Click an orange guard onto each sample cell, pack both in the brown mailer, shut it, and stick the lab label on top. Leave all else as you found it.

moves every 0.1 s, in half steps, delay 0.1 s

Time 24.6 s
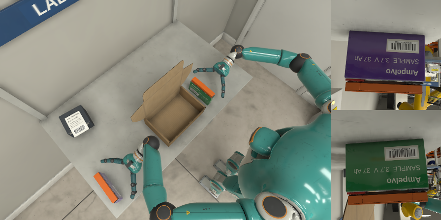C568 R567734380434545440567498426126t500398626i512602629m488602629e675696390 L455734258434545440567501426126t500602626i512397629m488398628e507674228

R490464488511524450500 L487464487546474484500
R487460484513528443500 L483460485553470480500
R487454487515532442500i500499500 L480454485556468480500i500501500
R488458489513536443500t500503503i500498502m500498502 L483460485555466482500t500497502i500503502m500502502
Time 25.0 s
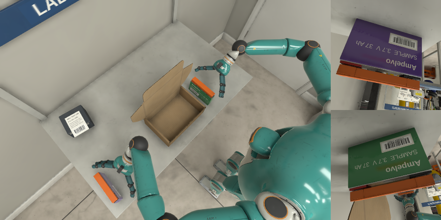C568 R565727378444569455550485415126t500398626i512602629m488602629e671677394 L452727256451570448581515443126t500602626i512397629m488398628e508666220

R488464489512540444500i500497502m500496502 L484464487551462484500t500497503i500504502m500504503
R488472489510544448500t500504503i500497502m500497502 L484470490548456487500t500496503i500502502
R490476488508550452500t500509506i500491506m500493505 L484476493544450488500t500490507i500507506m500508506
R493484488506554459500t500505504i500495503m500495503 L487486493538446490500t500495504i500506503m500504502
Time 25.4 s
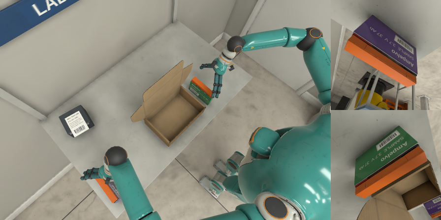C568 R563719376466591475515479403126t500401628i512599631m488599631e657659392 L449719254472591469595521476126t500599628i512401631m488401631e510661212

R494488489507558464500t500507506i500492505m500491505 L488490494532444492500t500493506i500509504m500508504
R496494488508560468500t500505505i500496503m500495503 L487494497529442492500t500493506i500509504m500509505
R496496488507562471500t500503502i500496502m500498501 L487496497528440493500t500497502i500501500m500502501
R496498488506560472500t500500501i500494504m500495503e450472471 L487498497525440493500t500487507i500508505m500509505
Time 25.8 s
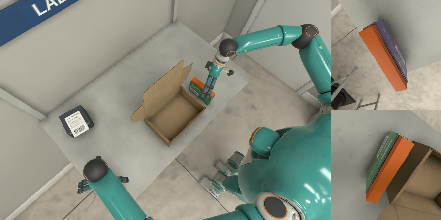C568 R562717374485598489469485406126t500409635i512591636m488591636e645650387 L447716253488598486596515522126t500591635i512410636m488409636e510661212

R497496490505556475500t500508506i500492505m500489507 L489498496523444494500t500496504i500505504m500507505
R498496491505546481500t500510507i500492505m500488508 L493498498519456495500t500493506i500510507m500511507
R498498494503532485500t500513508i500492505m500488507 L495498497515468496500t500502499i500500501m500501501
R499500496501516492500t500512506i500488506m500489505 L497498500509482498500t500488505i500510505m500510505
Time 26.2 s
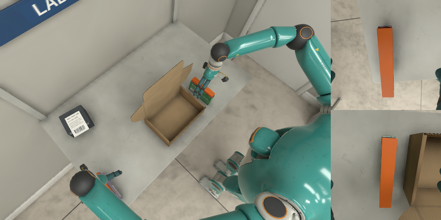C568 R562716372500600496432497426126t500415640i512584641m488583641e635645381 L445716253496600500580503560126t500584641i512417641m488417641e510662212

R499500498500506497500t500509504i500489505m500489504 Lt500493504i500505503m500505503
R500500500t500507502i500489503m500491502 Lt500492504i500511505m500510504
Rt500505501i500489501m500486501 Lt500494502i500509503m500509503
Rt500505500i500488500m500488500 Lt500493501i500509502m500510502
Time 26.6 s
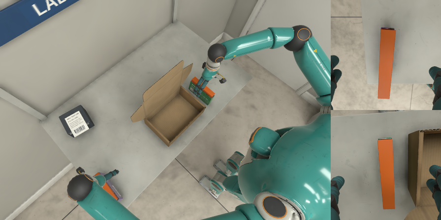C568 R562716371504600496427500432126t500427646i512571646m488570647e633645380 L444716253497600504575500566126t500575645i512424645m488425645e510662212

Rt500506500i500489500m500489500 Li500513500m500513500
Rt500509500i500496500m500496500 Lt500494500i500512500m500511500
Rt500509500i500495500m500497500 Lt500491500i500511500m500509500
Rt500508500i500499500m500500499 Lt500491500i500505500
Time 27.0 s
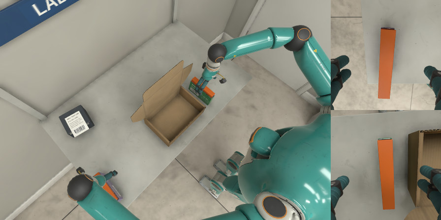C568 R562716371504600496427500432105t500435646i512559647m488557647e633645380 L444716253497600504575500566111t500568646i512439647m488440647e510662212

Rt500505501i500491500m500492500 Lt500492499i500503500m500503500
Rt500499499i500498500m500499500 Lt500495501i500508500m500507500
Rt500501500i500497501m500497501 Lt500483501i500518500m500518500
Rt500501499i500502500m500503500 Lt500499500i500499500m500499500
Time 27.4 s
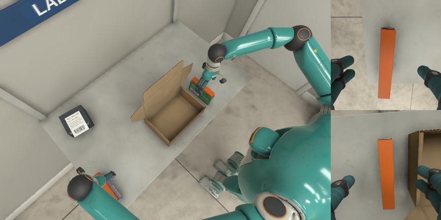C568 R562716371504600496427500432093t500442647i512553647m488552647e633645380 L444716253497600504575500566095t500557646i512445647m488445647e510662212

Rt500503500i500496500m500496500 Lt500493499i500505500m500505500
Rt500511499i500490499m500490499 Lt500505499i500503500m500503500
Rt500512500i500489500m500489500 Lt500495499i500511499m500510499
Rt500510500i500488500m500488500 Lt500490499i500511499m500511499
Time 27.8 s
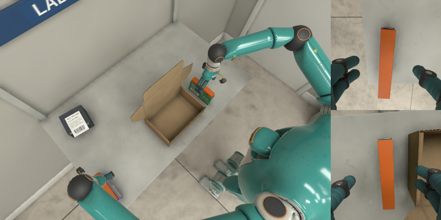C568 R562716371504600496427500432087t500446646i512550647m488550647e633645380 L444716253497600504575500566080t500550646i512454647m488453647e510662212

Rt500506500i500488500m500488500 Lt500488500i500510500m500511500
Rt500505500i500490500m500490500 Lt500491500i500505500m500505500
Rt500506500i500495500m500495500 Li500504500m500505500
Rt500508500i500497500m500497500 Lt500495500i500502500m500502500
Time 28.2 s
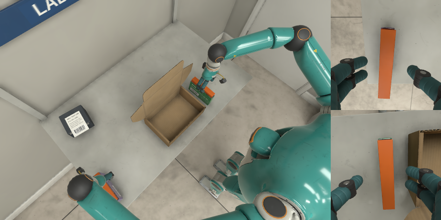C568 R562716371504600496427500432063t500456646i512536647m488536647e633645380 L444716253497600504575500566058t500540646i512465646m488465647e510662212

Rt500503500i500496500m500497500 Lt500495500m500502500
Rt500511498i500489498m500489498 Lt500492498i500506499m500506499
Rt500502500i500498500m500498500 Lt500484496i500513498m500513498
Rt500511498i500494499m500494499 Lt500499500i500499500m500499500
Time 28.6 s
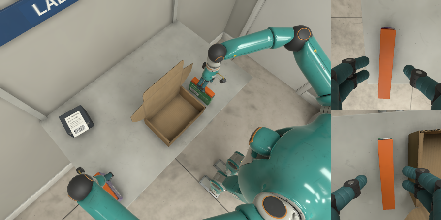C568 R562716371504600496427500432050t500464645i512531646m488531646e633645380 L444716253497600504575500566050t500534646i512468646m488467646e510662212

R500502500t500503501i500498501m500498501 L500502500t500499501i500501501m500501501
R500510500t500504500 L500510500t500502502i500499501m500500501
R500518500i500499500m500499500 L500518500t500492499i500507499m500508499
R500514500t500508499i500494499m500494499 L500514500t500498500i500501500m500502500
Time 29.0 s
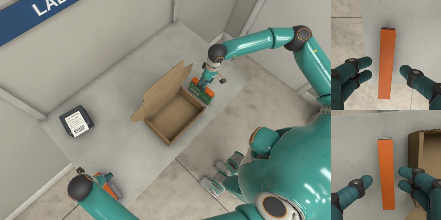C568 R562717371504600496427500432039t500471645i512527647m488526647e633645380 L444717253497600504575500566041t500529645i512472646m488472647e510663212

Rt500501500i500498500m500498500 Lt500490498i500507499m500507499
Rt500505499i500495499m500496499 Lt500502501i500499501m500498501
Rt500498501i500503501m500503501
R500502500 L500502500
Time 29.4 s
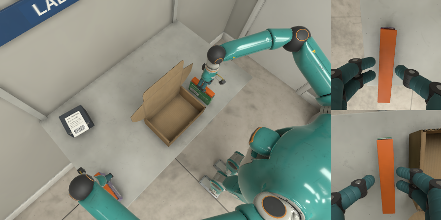C568 R562718371504600496427500432032t500474645i512523646m488523646e633646380 L444718253497600504575500566028t500522644i512477646m488477646e510663212

R500510500 L500510500
R500518500 L500518500
R500522500 L500524500
R500522500 L500522500
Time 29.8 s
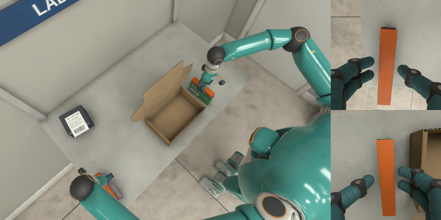C568 R562720371504600496427500432035t500473646i512526647m488526647e632647380 L444720253497600504575500566035t500527646i512475647m488474647e510664211

R500514500 L500514500
hold
hold
Rt500505500i500495500m500495500 Lt500496500i500504500m500505500
Rt500506500 Lt500492500i500507500m500508500
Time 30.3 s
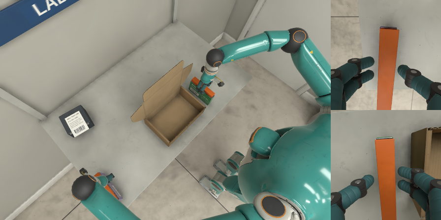C568 R562723371504600496427500432036t500473646i512526647m488526647e632649380 L444723253497600504575500566035t500527646i512474647m488474647e510665211

Rt500508498i500493498m500493498 Lt500492498i500506499m500506499
Rt500503500i500496500m500496500 Lt500497500i500503500m500503500
Rt500505500i500495500m500495500 Li500505500m500505500
Rt500503499i500498499m500497499 Lt500501500
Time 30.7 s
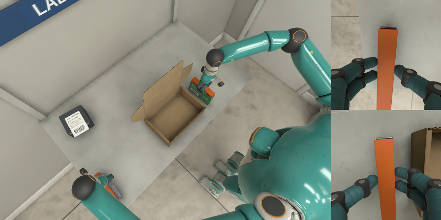C568 R562723371504600496427500432023t500480645i512520646m488521646e632649380 L444723253497600504575500566023t500520645i512480646m488480647e510665211

Rt500514494i500489496m500489496 Lt500498499i500501499m500502499
Rt500523488i500482492m500481492 Lt500486495i500508497m500508497
Rt500525488i500480492m500480492 Lt500475489i500515493m500515493
Rt500525487i500478491m500478491 Lt500472487i500520492m500520491
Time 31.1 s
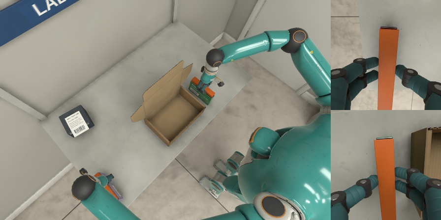C568 R562723371504600496427500432019t500482644i512519646m488519646e632649380 L444723253497600504575500566021t500521645i512482646m488482647e510665211

Lt500474488
Lm500521491
L500500500t500475488
Lt500476488
hold
R500502500 Lt500476489m500520492
R500508500 L500508500
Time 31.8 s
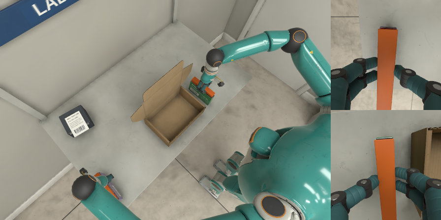C568 R562723371504600496427500432019t500483644i512519646m488519646e632649380 L444723253497600504575500566019t500518644i512482646m488483646e510665211

R500516500 L500516500
R500522500 L500522500
R500526500 L500528500
R500526500 L500528500
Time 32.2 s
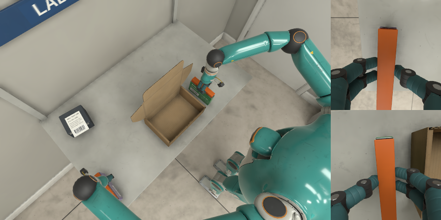C568 R562724371503600497427500432018t500483644i512519646m488519646e632649380 L444724253496600505575500566019t500518644i512482646m488483646e510666211

hold
R501524502 Lt500475488m500520492
R501524502
R501522502
R501516502 L500518500t500474487i500520492m500521492
R501510502 L499510498
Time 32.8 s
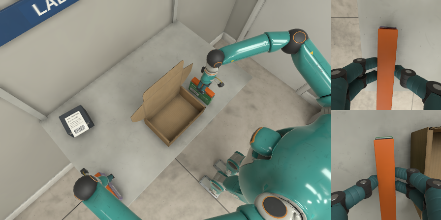C568 R562724371502600496427499432018t500483643i512518645m488518645e632650380 L444724253496600504575500566018t500518644i512483645m488483646e510666212

R501502502 L499502498
R501496502 L500496500
R501496502 L500496500
L500496500
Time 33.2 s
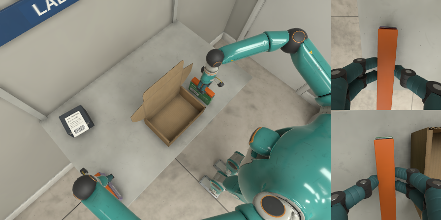C568 R562724371503600496427500432019t500483643i512518645m488518646e632649381 L444724253497600504575500566019t500518644i512482646m488483646e509666211

L500496500
hold
hold
R502502499
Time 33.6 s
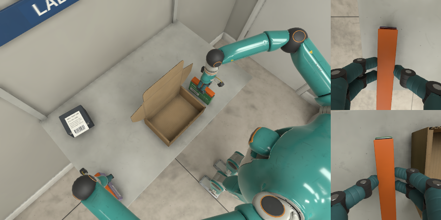C568 R562723371503600497427500432019t500482644i512518646m488518646e632649381 L444724253497600504575500566019t500518644i512482646m488482646e510665211

R502508499
R502508499 L502506499
L502504499
hold
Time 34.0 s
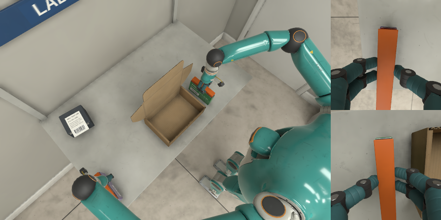C568 R562724371503600497427500432019t500482644i512518646m488518646e632649381 L444723253497600504575500566019t500518644i512482646m488482646e510665211

hold
R502488499 L500488500t500475488
R502478499 L500478500
R500490500 L500490497
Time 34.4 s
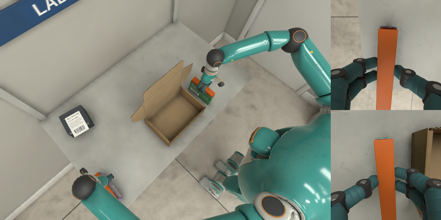C568 R562723371504600497427500432019t500482644i512518646m488518646e632648381 L444722253497600504575500566019t500518644i512482646m488482646e510665211

R500514500 L502514499
R499526498 L500526500
R499528498 L500528500
R500528500 L502528499
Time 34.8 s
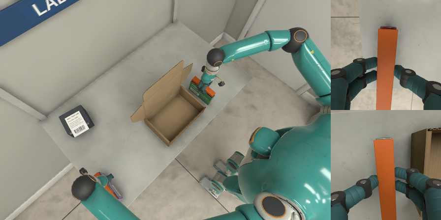C568 R562723371503600497427500432019t500483644i512518646m488518646e632649381 L444723253497600504575500566019t500518644i512482646m488482646e510665211

R502532499 L502528499
R500532500 L499530498
hold
R502530499
